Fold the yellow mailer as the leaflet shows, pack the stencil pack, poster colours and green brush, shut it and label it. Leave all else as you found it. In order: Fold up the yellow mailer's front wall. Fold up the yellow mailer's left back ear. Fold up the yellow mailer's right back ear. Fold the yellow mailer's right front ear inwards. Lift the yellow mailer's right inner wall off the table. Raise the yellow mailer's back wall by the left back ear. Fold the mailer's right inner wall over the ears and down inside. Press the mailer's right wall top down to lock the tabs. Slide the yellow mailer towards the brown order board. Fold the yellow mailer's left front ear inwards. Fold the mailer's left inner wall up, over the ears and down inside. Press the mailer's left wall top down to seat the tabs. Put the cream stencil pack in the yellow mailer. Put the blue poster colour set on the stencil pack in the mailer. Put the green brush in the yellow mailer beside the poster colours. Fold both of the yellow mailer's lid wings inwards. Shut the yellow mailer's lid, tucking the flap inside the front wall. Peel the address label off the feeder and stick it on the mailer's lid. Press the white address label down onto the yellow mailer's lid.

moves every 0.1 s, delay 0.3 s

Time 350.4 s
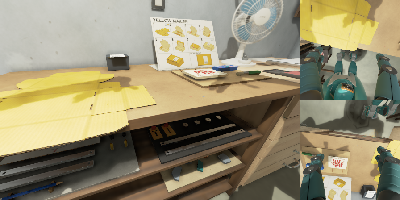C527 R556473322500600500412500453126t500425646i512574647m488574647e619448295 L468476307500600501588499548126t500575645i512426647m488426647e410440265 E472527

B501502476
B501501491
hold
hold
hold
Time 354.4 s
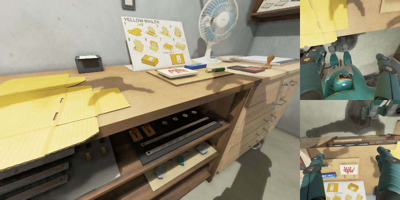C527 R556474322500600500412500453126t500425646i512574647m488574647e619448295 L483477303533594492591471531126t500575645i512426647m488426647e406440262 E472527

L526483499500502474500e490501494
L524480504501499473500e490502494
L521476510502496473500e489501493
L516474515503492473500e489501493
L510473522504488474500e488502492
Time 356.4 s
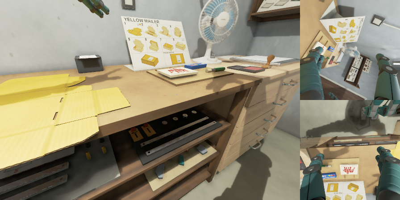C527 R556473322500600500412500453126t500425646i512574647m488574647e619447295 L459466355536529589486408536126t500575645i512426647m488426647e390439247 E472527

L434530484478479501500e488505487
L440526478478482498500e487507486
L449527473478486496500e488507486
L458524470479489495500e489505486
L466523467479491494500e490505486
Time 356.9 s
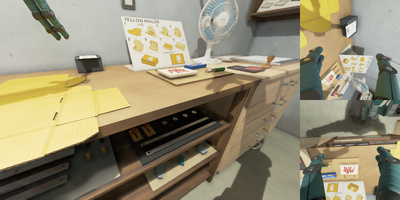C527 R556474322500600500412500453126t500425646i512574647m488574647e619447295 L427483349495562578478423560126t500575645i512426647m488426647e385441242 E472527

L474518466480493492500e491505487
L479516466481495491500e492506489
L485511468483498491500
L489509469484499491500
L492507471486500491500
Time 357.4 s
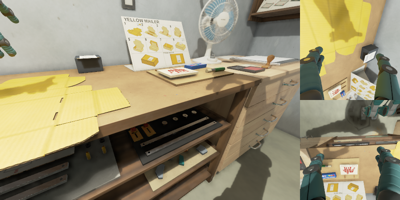C527 R556473322500600500412500453126t500425646i512574647m488574647e619447296 L407496331493588547459454579126t500575645i512426647m488426647e379444235 E472527

L495504475488501491500
L497501478490501491500
L499500480492501492500
L499499483493501493500
L500499487494502494500
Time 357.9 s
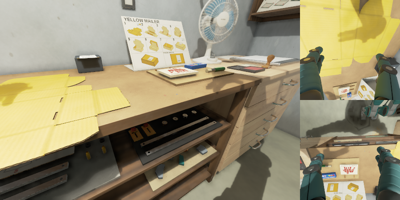C527 R556473322500600500412500453126t500425646i512574647m488574647e619447296 L403500314509597522453484587126t500575645i512426647m488426647e376445229 E472527

L500499490496502496500
L500499493497501497500
hold
L500500499
hold
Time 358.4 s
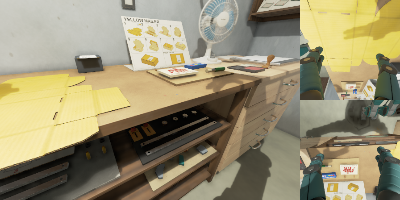C527 R556473322500600500412500453126t500425646i512574647m488574647e619447296 L403500306520597512455499589126t500575645i512426647m488426647e375446226 E472527

L500500500
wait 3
R498501499499498501500
R495503498498496503500
R493504498498495505500
R491504497497494506500
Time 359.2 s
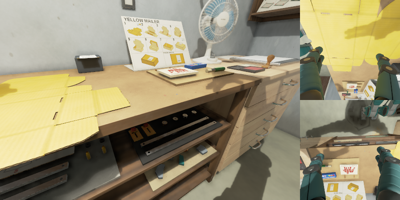C527 R556473321500600499413499452126t500425646i512574647m488574647e619447296 L403499306521597511455500589126t500575645i512426647m488426647e375446226 E472527

R489505496496492507500
R486506495496490509500e501508502
R483506494496488511500e501511503
R481505494495487513500e501511503
R479504493495486515500
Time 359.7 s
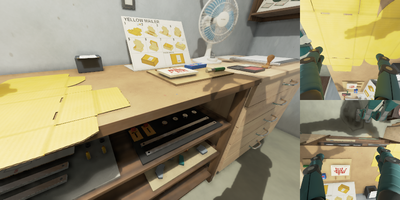C527 R550476319488599492421486441126t500425646i512574647m488574647e620450296 L403499306521597511455500589126t500575645i512426647m488426647e375446226 E472527

R476503491495485518500
R473502490495485519500e501514503
R471499490496485521500e499515505
R469496490496484523500e499517506
R468494490496485525500e496518508
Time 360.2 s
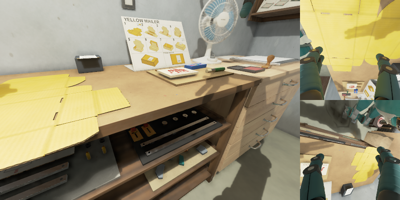C527 R537478314463590477448460425126t500425646i512574647m488574647e620456297 L403500306521597511455500589126t500575645i512426647m488426647e375447226 E472527

R467491490497486527500
R465487490498487529500
R465483492498488530500
R465481494499490531500e491519511
R464479496499493531500e489518512
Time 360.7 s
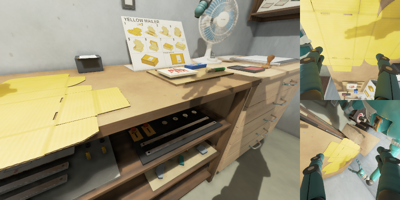C527 R518473308435563458495441419126t500425646i512574647m488574647e618464301 L403500306521597511455500589126t500575645i512426647m488426647e375446226 E472527

R465477498499495531500e486518514
R465477500499497530500e486517514
R464478503499501529500e483516515
R464478505500504527500e481514515
R463482507499506523500e480512516
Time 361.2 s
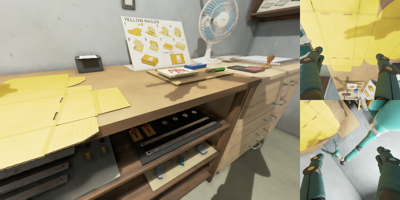C527 R498460307417519447538450422126t500425646i512574647m488574647e611473309 L403500306521597511455500589126t500575645i512426647m488426647e375446226 E472527

R461487509499508520500e477509517
R460493510500510517500e475508517
R458498509502511512500e474505517
R457506507503512507500e472502517
R456514504504513503500e472498516
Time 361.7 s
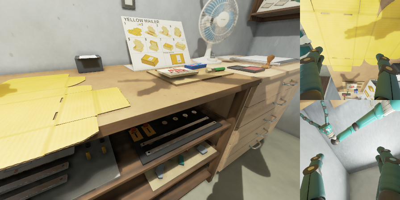C527 R477451311411482457546469417126t500425646i512574647m488574647e599479318 L403500306521597511455500589126t500575645i512426647m488426647e375446226 E472527

R455522501505513498500e470496515
R455528497508512494500e468493515
R456531493509510490500e466489515
R457528488509508487500e462485514
R460517482507506486500e460479513
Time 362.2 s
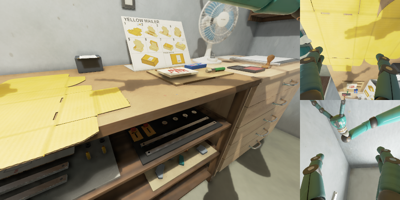C527 R453460314404483476527479406126t500425646i512574647m488574647e582478327 L403500306521597511455500589126t500575645i512426647m488426647e375446226 E472527

R464509477504504485500e459475511
R469507472504501483500e459472508
R474508468505500482500e458469504
R480513467507499481500e461467501
R487517466509498480500e463467498
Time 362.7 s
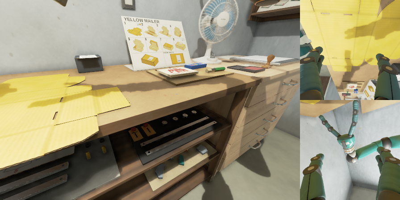C527 R431470304402511484514485402126t500425646i512574647m488574647e559468333 L403499306521597511455500589126t500575645i512426647m488426647e375446226 E472527

R494520467511497479500e465467495
R500521469512496479500e467466492
R505522473513496479500e469465489
R510521477514496479500e471465487
R515520481515496479500
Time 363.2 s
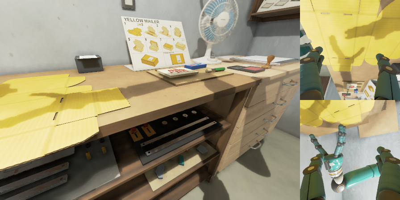C527 R425480286414548485515497401126t500425646i512574647m488574647e539451332 L403500306521597511455500589126t500575645i512426647m488426647e375447226 E472527

R518519485515496480500
R520517488514496481500
R521514492513496481500e481473482
R521511495513496483500e484474482
R521509497513497485500e486477483
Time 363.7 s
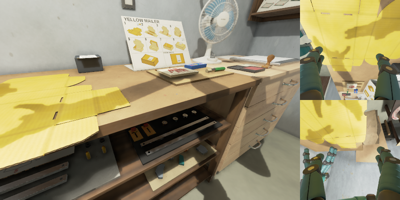C527 R434492276439580497525516404126t500425646i512574647m488574647e526434324 L403499306521597511455500589126t500575645i512426647m488426647e375446226 E472527

R521508499511498485500e488480484
R519505500510498487500e490483485
R516503500509498489500e491486487
R514502501507499491500e493489489
R512501501506499492500e495489490
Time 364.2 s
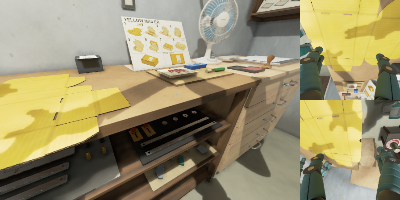C527 R446497274464592513537527411126t500425646i512574647m488574647e519422315 L403500306521597511455500589126t500575645i512426647m488426647e375447226 E472527

R509501502505499494500
R505500501503500496500
R503500500501500498500
hold
hold
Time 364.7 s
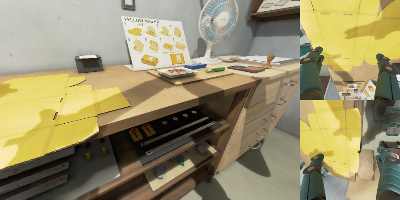C527 R452498275476595522542531415126t500425646i512574647m488574647e516418310 L403500306521597511455500589126t500575645i512426647m488426647e375446226 E472527

R497509498502500501500t500502500i500499500m500499500 L502510502t500498500i500502500m500502500
R495519497504500502500t500510500i500490500m500490500 L504520503t500490500i500510500m500510500
R494523496504500502500t500512500i500488500m500488500 L505525504t500488500i500512500m500512500
R494522496504500502500t500510499i500489499m500489499 L504524504t500489500i500511500m500511500
R495522496504500502500t500508499i500490499m500490499e482507491 L505523504t500492500i500511500m500511500
R495522495504499502500t500506500i500489500m500489500e482507490 L505523504500499499500t500494500i500511500m500511500
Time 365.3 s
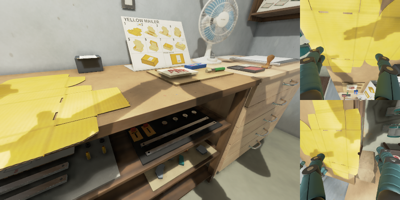C527 R451503274475593526542535416118t500432646i512567647m488567647e511420308 L404505307521597511455500589118t500568646i512433647m488433647e375450228 E472527

R494522496504499502500t500506500i500488500m500488500 L504523504t500495500i500511500m500511500
R494520496504500502500t500506500i500487498m500487498 L504522504t500494499i500511499m500511499
R497512498t500507500i500488494m500488494 L503513502t500493500i500511495m500511495
Rt500508500i500487487m500487487 L501504500t500492500i500512490m500512490
R500500500t500509499i500489486m500489486 Lt500491499i500512485m500512485
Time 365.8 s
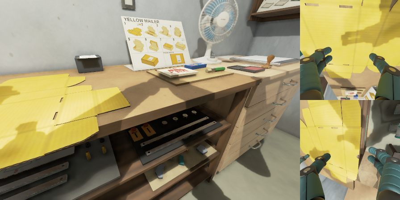C527 R448515272472590533541542419088t500444646i512549646m488549646e501425303 L407518309522597511454501589089t500556646i512450647m488450647e375456231 E472527

Rt500509495i500496493m500496493 Lt500491495i500504493m500504493
Rt500509491i500498496m500498496 Lt500491492i500503494m500503494
Rt500510488 Lt500491488
Rt500505494 Lt500496493
Rt500503495 Lt500497495
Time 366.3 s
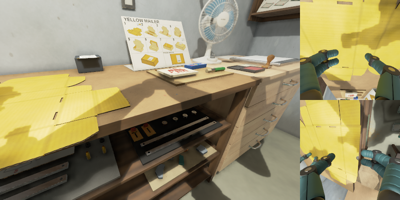C527 R447517271471589534541544420058t500457643i512533632m488533632e500426303 L407520309522597511454500589059t500543643i512466634m488466634e375456231 E472527

Rt500502496 Lt500498496 E505499
Rt500502499i500499500 Lt500497498 E526495
Rt500500502m500499499 Lt500499502i500502499m500502499 E559489
Rt500500502 Lt500500502 E591484
Rm500499500 Lt500499501 E610480
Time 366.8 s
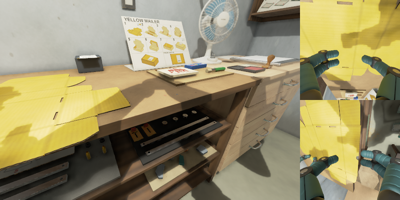C527 R448517272472589535540544419048t500466631i512531631m488531631e501426303 L408520310522597511455500590049t500534631i512468631m488468631e375456232 E473527

Lt500499499 E611480
Rt500501499 Lt500499499 E593483
E559489
hold
hold
